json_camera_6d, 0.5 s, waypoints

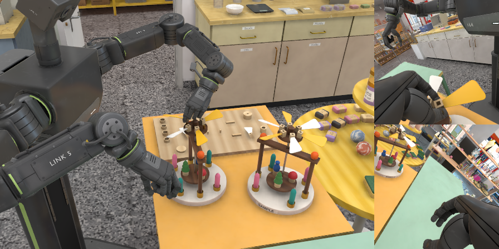R -60 152 808, 0 83 55, 100 5 -8, 30, tips 12 18 104, 20 61 105, 6 60 105, -8 34 55, -18 33 50. L -2 -20 1169, -34 73 59, 36 -47 80, 2, tips 13 -29 104, 13 -50 105, 5 -38 53, -9 -36 47, -18 -35 43. Base. Camera 909, -1 -83 -56
{"right": {"position": [-0.060, 0.152, 0.808], "rotation": [0.091, -0.551, 0.830, 0.996, 0.049, -0.077], "gripper": 0.030, "thumb": [0.012, 0.018, 0.104], "index": [0.020, 0.061, 0.105], "middle": [0.006, 0.060, 0.105], "ring": [-0.008, 0.034, 0.055], "little": [-0.018, 0.033, 0.050]}, "left": {"position": [-0.002, -0.020, 1.169], "rotation": [-0.866, -0.488, 0.107, 0.365, -0.472, 0.802], "gripper": 0.002, "thumb": [0.013, -0.029, 0.104], "index": [0.013, -0.050, 0.105], "middle": [0.005, -0.038, 0.053], "ring": [-0.009, -0.036, 0.047], "little": [-0.018, -0.035, 0.043]}, "base": [0.000, 0.000, 0.000]}

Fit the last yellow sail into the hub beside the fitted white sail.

{"right": {"position": [-0.061, 0.152, 0.808], "rotation": [0.091, -0.551, 0.830, 0.996, 0.049, -0.077], "gripper": 0.030, "thumb": [0.012, 0.018, 0.104], "index": [0.020, 0.060, 0.105], "middle": [0.006, 0.060, 0.105], "ring": [-0.009, 0.034, 0.055], "little": [-0.017, 0.033, 0.050]}, "left": {"position": [-0.002, -0.020, 1.169], "rotation": [-0.885, -0.456, 0.098, 0.341, -0.490, 0.802], "gripper": 0.000, "thumb": [0.014, -0.046, 0.098], "index": [0.016, -0.033, 0.098], "middle": [0.005, -0.038, 0.053], "ring": [-0.009, -0.035, 0.047], "little": [-0.018, -0.035, 0.043]}, "base": [0.000, 0.000, 0.000]}
